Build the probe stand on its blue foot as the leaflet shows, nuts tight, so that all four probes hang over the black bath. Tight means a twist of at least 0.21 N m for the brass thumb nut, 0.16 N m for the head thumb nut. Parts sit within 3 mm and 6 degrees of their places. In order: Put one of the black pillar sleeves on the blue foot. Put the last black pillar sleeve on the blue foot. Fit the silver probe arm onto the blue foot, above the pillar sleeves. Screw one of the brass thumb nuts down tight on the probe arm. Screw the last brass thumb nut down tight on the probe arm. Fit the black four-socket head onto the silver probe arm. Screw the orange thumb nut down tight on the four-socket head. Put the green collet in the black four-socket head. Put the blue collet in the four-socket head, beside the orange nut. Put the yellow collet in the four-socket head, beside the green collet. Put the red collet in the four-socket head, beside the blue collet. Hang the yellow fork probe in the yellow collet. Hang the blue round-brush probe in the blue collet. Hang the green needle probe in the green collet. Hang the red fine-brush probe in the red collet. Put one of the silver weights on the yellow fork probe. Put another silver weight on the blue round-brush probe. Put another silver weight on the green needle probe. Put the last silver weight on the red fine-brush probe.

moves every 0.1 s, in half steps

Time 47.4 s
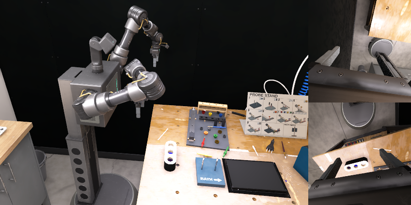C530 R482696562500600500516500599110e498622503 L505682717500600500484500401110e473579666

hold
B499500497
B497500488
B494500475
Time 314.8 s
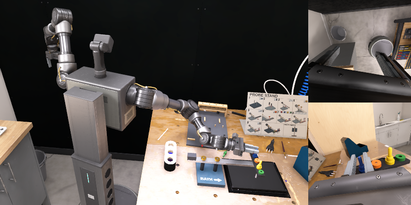C530 R648724512596503473473500404021e560708590 L319682684500600500592500461110e361579640

R498466501504500502500
R488460508522500507500e516438528
R477464517541500514496
R470478523554502520500
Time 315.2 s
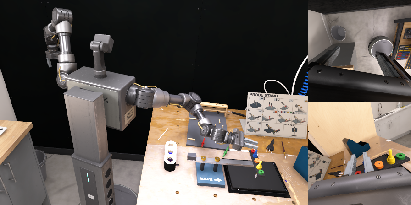C530 R645717515596515475472518406021e563697595 L319682684500600500592500461110e361579640

R467490526558504521500
R473498523552504521500e505424527
R479504518545506519500e512428508
R483506514544508518500e521428487
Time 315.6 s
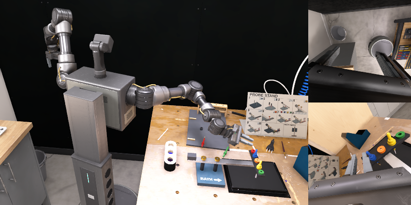C530 R640716519592534480466544417017e564679601 L319682684500600500592500461110e361579640

R482508516547510521500e532414470
R479508518549512524500e534416457
R477508522552514527500e532422451
R472510526554518530500e526418451
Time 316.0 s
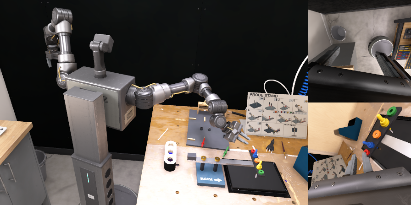C530 R635717522584553487451563440017e570662594 L319682684500600500592500461110e361578640

R468510527557522533500
R465510527557524536500
R465510527555528537500e507408449
R466510524553530537500e503410448
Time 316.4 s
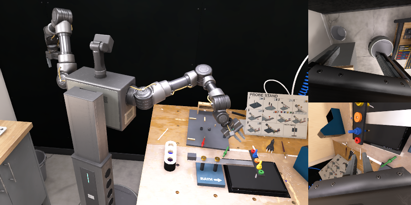C530 R628719529566575501426565482017e573644585 L319682684500600500592500461110e361579640

R467512523548532538500e498418446
R467512523547534539500e500440450
R471514522542536540500e503464455
R472516519539536543500e506476452
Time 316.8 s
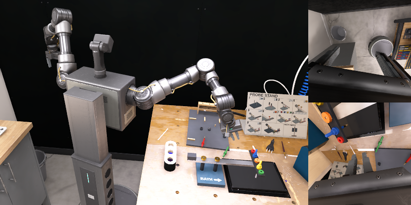C530 R622721533547587513412545517017e573631575 L319682684500600500592500461110e361579640

R471532522534532539500e508484454
R467554526527528532500
R468578525521524527500
R476598518517520523500
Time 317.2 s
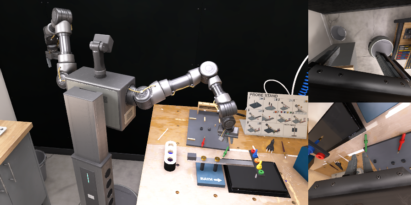C530 R615734539527593525412514545017e576632567 L319682683500600500592500461110e361579640

R483604514513516521500
R486600512511514519500
R492580509509512513500
R498554507
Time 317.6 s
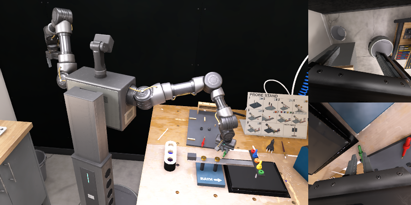C530 R613752541519594529415501553017e580644559 L319682684500600500592500461110e361579640

R501530507
R500510506
hold
hold
